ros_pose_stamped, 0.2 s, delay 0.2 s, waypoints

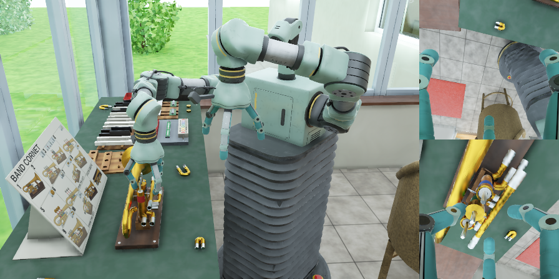R 590 -93 156, 0 0 -100, -73 68 0, 63, tips 0 -43 147, 32 19 146, -32 19 146. L 517 153 360, 0 0 -100, 0 -100 0, 142, tips 0 82 147, 71 -41 147, -71 -41 147. Base. Camera 1134 663 735, -66 -62 -43, -69 73 0
right_pose: {position: {x: 0.5903, y: -0.0931, z: 0.1559}, orientation: {x: -0.398, y: 0.917, z: 0.000, w: 0.002}}
right_gripper: {position: 0.0626}
right_thumb: {thumb_x: 0.0000, thumb_y: -0.0428, thumb_z: 0.1472}
right_index: {index_x: 0.0325, index_y: 0.0188, index_z: 0.1464}
right_middle: {middle_x: -0.0324, middle_y: 0.0190, middle_z: 0.1463}
left_pose: {position: {x: 0.5174, y: 0.1528, z: 0.3605}, orientation: {x: 1.000, y: 0.000, z: -0.001, w: 0.000}}
left_gripper: {position: 0.1421}
left_thumb: {thumb_x: 0.0000, thumb_y: 0.0820, thumb_z: 0.1466}
left_index: {index_x: 0.0711, index_y: -0.0410, index_z: 0.1465}
left_middle: {middle_x: -0.0711, middle_y: -0.0410, middle_z: 0.1465}
base: {forward: 0.0000, left: 0.0000, turn_left: 0.000}

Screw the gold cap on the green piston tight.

right_pose: {position: {x: 0.5827, y: -0.0967, z: 0.1556}, orientation: {x: -0.399, y: 0.917, z: 0.000, w: 0.001}}
right_gripper: {position: 0.0476}
right_thumb: {thumb_x: 0.0000, thumb_y: -0.0322, thumb_z: 0.1458}
right_index: {index_x: 0.0324, index_y: 0.0188, index_z: 0.1465}
right_middle: {middle_x: -0.0324, middle_y: 0.0186, middle_z: 0.1463}
left_pose: {position: {x: 0.5170, y: 0.1536, z: 0.3605}, orientation: {x: 1.000, y: 0.000, z: 0.000, w: 0.000}}
base: {forward: 0.0003, left: 0.0003, turn_left: 0.001}
